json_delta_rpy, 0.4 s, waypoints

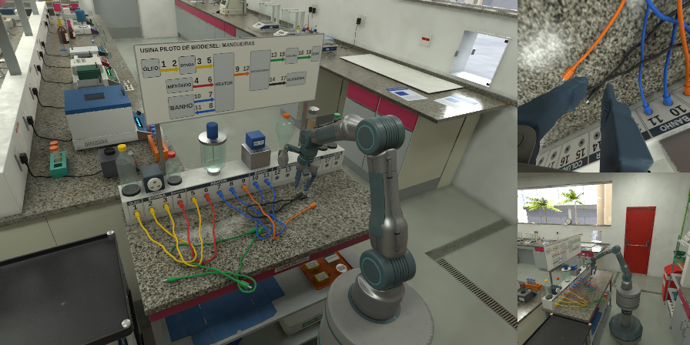R 567 45 120, 13 6 -99, 63 77 13, 27. Base. Camera -477 642 962, 78 -30 -55, -34 -94 4

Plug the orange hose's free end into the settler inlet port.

{"arm": {"position": {"x": -42.0, "y": -86.0, "z": 10.1}, "rotation": {"roll": 1.9, "pitch": -1.8, "yaw": -18.3}}}
